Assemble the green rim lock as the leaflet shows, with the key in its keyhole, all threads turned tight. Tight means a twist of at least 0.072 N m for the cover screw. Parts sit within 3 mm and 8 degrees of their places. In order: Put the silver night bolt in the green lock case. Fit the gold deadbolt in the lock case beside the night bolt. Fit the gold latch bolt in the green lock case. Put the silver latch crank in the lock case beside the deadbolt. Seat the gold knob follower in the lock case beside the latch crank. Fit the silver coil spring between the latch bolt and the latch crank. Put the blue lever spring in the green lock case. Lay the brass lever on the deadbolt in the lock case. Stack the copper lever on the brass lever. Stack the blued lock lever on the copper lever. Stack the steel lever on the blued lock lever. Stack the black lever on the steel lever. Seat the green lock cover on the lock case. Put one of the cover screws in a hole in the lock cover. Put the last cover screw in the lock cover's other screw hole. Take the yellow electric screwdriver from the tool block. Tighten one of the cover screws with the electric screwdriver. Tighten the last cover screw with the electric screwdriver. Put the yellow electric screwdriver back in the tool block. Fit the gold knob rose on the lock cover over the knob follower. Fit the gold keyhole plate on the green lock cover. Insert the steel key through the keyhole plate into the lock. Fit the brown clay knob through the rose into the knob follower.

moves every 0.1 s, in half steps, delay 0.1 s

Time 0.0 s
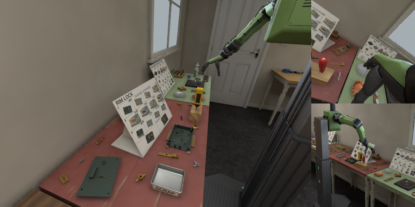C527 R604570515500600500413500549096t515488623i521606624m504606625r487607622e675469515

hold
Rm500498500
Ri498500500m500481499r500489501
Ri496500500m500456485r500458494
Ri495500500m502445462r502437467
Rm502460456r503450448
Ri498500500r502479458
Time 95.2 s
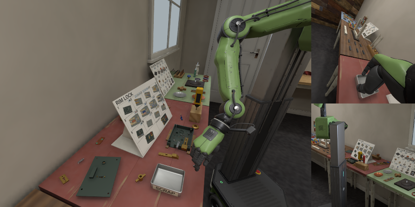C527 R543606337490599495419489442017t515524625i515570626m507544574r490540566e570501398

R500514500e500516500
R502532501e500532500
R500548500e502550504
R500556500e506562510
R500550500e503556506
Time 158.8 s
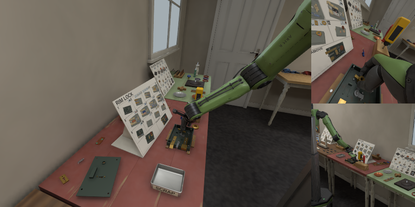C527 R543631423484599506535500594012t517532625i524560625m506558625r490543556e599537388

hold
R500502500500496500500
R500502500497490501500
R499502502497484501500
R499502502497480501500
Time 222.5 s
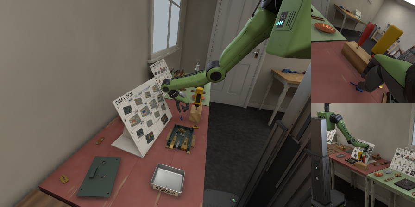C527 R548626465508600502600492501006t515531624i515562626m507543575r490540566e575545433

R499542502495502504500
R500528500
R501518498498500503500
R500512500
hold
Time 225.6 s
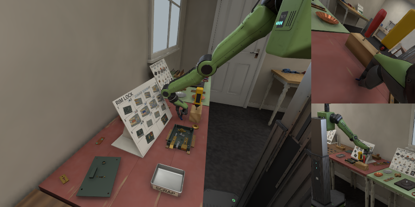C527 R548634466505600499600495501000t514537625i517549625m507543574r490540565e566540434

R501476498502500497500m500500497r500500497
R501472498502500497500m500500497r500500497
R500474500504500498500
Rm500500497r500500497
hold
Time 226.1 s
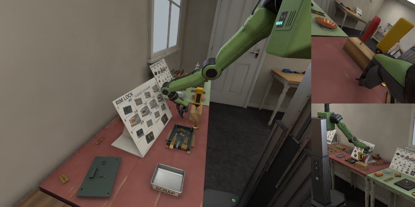C527 R548628466507600502600493501000t514538625i517549625m507544569r490540560e573544434

R500500500m500500497r500501498
hold
R501498498
R501494498m500501498r500502499
R500490500501500498500
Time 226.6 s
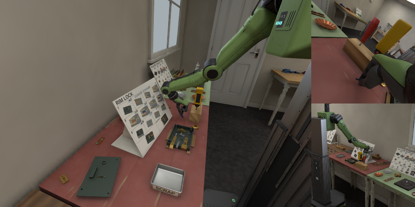C527 R548628466508600502600492501000t514538625i517549625m507544566r490541558e573544433

R498484499
R497480501500498500500
R496468507497488501500
R497456517495478504500
R506454529493468508500
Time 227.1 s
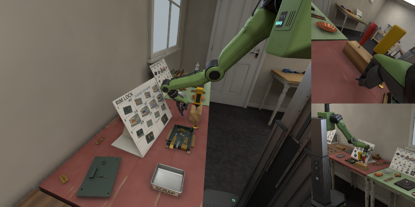C527 R547622467507600501600493506000t514538625i517549625m507545564r490543557e579546434

R517460542493462508500
R526466552495460504500
R532472557496460502500
R534478557498462499500
R535480555501464498500
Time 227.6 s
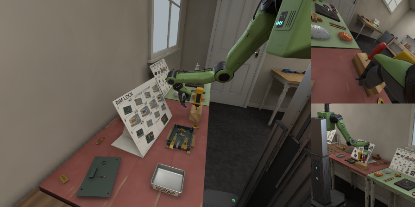C527 R553612480503600498591498542000t514538625i517549625m507545564r490543557e595547442

R529484546501470498500
R522490534501478498500
R511494518
hold
hold
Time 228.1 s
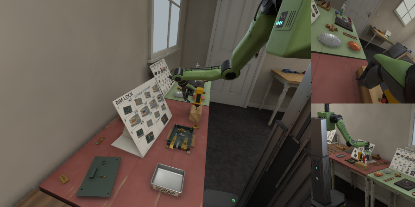C527 R558610487505600499583497556000t514538625i517549625m507545564r490543557e601546446

R503500499500500500500
hold
hold
Rt503511497 B498500504
B496500511
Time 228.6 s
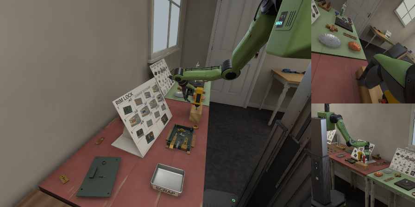C527 R558610487505600500583496556000t514538625i517550625m507545564r490543557e601546446

B492500519
B489500527
R498498499 B486500534
B484499540
B481499547
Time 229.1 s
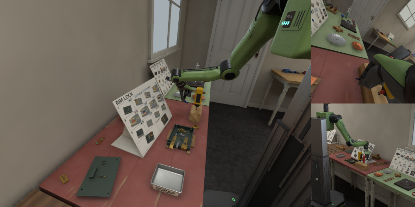C527 R549610479505600500576496565000t515538625i517550625m507545564r490543557e597546443

B478499554
B475499560
R501498498 B473499566
B472498571
B471498576
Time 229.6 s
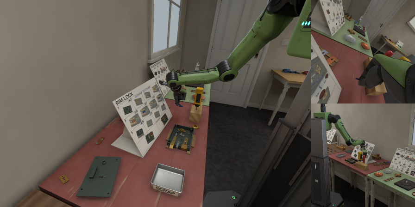C527 R538610461505600501561496579000t515538625i517550625m507545564r490543557e591546435

R498500499500498500500 B469498579
B468498581
B467498584
B467498586
B466497587
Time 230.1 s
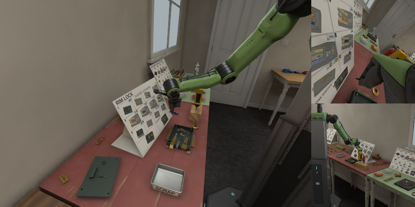C527 R527610429504600502531497595000t515538625i517550625m507545564r490543557e586546423

B467497587
B468497585
B469498582
B469498580
B470498576
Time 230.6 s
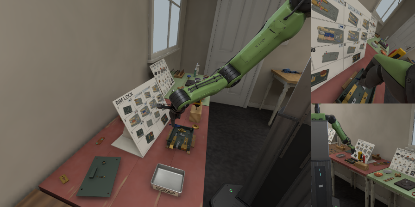C527 R526610401503600503504497600000t515538625i517550625m507545564r490543557e585546410

B472498573
B474498567
B477498562
R500502500 B479498555
B482499549
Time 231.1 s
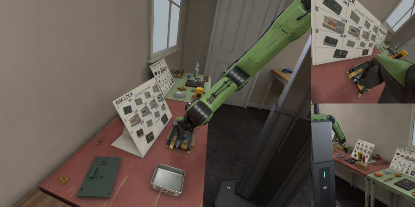C527 R532610376502600504479497598000t515538625i517550625m507545564r490543557e587546399

B484499541
R500500500 B487499534
B490499527
B494499518
B497499511
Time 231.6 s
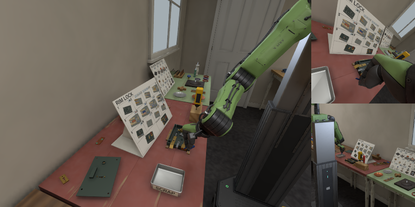C527 R537610365502600504468497595000t515538625i517550625m507545564r490543557e588546396

R498500499500502500500
hold
R500500500
hold
hold
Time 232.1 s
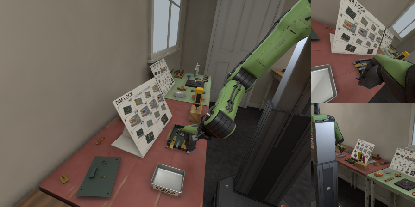C527 R537610363502600504467496594000t515538625i517550625m507545564r490543557e588546395

hold
hold
R502510517499494502500 B500500500
R502522536498486503500
R506532559499476506500
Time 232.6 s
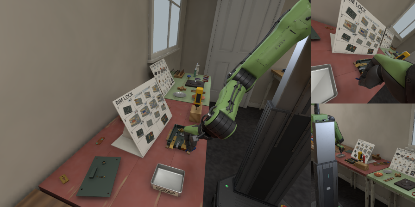C527 R537611365501600504465496593000t515538625i517550625m507545564r490543557e589546399

R509536572497470505500
R513536581497468505500
R515532582497466505500
R520526583496464502500
R521520584497464501500
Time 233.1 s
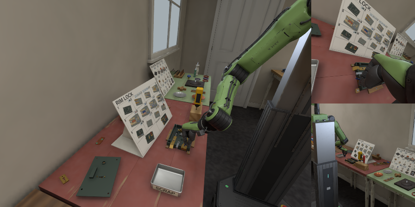C527 R540620384495600502441496581000t515538625i517550625m507545564r490543557e594542423

R525514581498466499500
R525510577497468498500
R521506560497474498500
R517502542498482496500
R509500521
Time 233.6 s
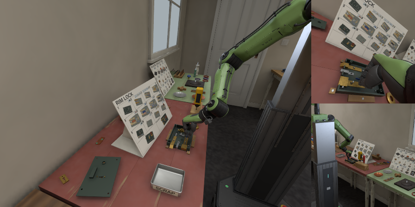C527 R545623403497600498421499562000t515538625i517550625m507545564r490543557e596531442

R505500507
hold
hold
R505500512503496499500
R508500526504492498500
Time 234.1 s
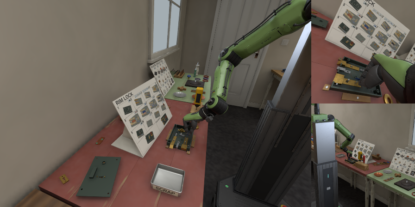C527 R546623405498600498419499559000t515538625i517550625m507545564r490543557e596529443

R513506542506488494500
R515514546507488492500
R511520534504492493500
R505524512500496496500
R500520500
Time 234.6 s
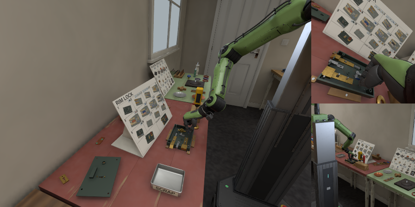C527 R549626414502600502415501553000t515538625i517550625m507545564r490543557e597527446

R499512497
R500506500500500500500
R502502501
hold
hold
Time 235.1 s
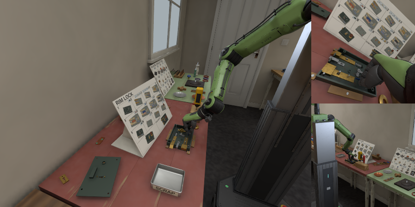C527 R549628414503600501415502553000t515538625i517550625m507545564r490543557e598528445

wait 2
R500500500503500499500
R500502500
R499504502
hold
R499502502
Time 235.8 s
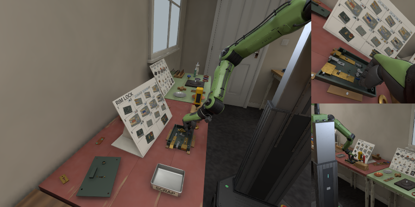C527 R549629414504600503415502553000t515538625i517550625m507545564r490543557e598529445

R500502500
R502502501
hold
R503500499
R501502498
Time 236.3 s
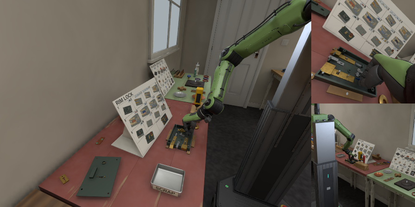C527 R549629414504600503415502553000t515538625i517550625m507545564r490543557e598529445

R501502498500500500500
R500502500
hold
hold
R500502500
